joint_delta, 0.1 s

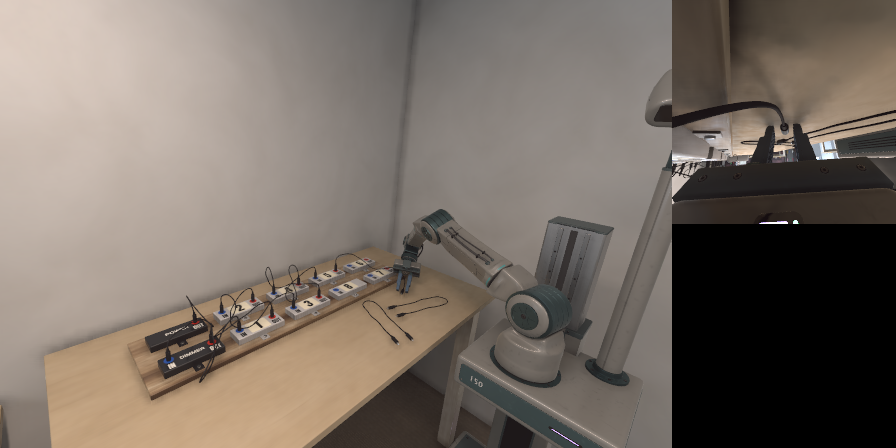R joints 101 69 -31 65 48 104 14, -84 -505 15, 67 36 -65, -47 88 0, 26. Torso joints 515. Base. Camera 912 184 646, -63 -71 -30, -76 65 4

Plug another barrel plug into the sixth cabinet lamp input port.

R498500498501499497501493 B500500500
